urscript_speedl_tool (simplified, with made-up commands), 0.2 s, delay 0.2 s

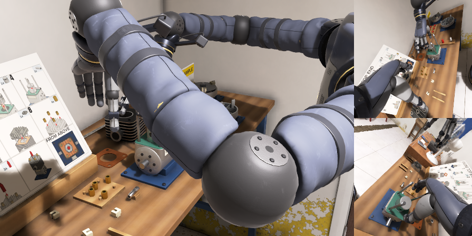R -60 400 914, -1 100 -1, -48 -2 -88, 74, tips 12 1 124, 21 90 125, 3 90 125, -18 145 97, -38 121 88. L -127 288 651, 0 100 0, 28 0 -96, 96, tips 15 12 123, 21 -106 124, 4 -106 125, -13 -107 122, -28 -104 102. Base. Camera 1380, -1 42 91, 100 1 0

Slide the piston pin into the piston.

right: speedl(in_tool([-0.001, 0.002, -0.119, 0.00, 0.00, 0.00]), a=5)
right: rq_move(52)
right: set_thumb([0.000, -0.006, 0.000])
right: set_index([0.000, 0.000, 0.000])
right: set_middle([0.000, 0.000, 0.000])
right: set_ring([0.000, 0.000, 0.000])
right: set_little([0.000, 0.000, 0.000])
left: speedl(in_tool([0.000, 0.000, 0.000, 0.00, 0.00, 0.00]), a=5)
left: rq_move(0)
left: set_thumb([0.000, 0.000, 0.000])
left: set_index([0.000, 0.000, 0.000])
left: set_middle([0.000, 0.000, 0.000])
left: set_ring([0.000, 0.000, 0.000])
left: set_little([0.000, 0.000, 0.000])
set_base([0.000, 0.000, 0.00])
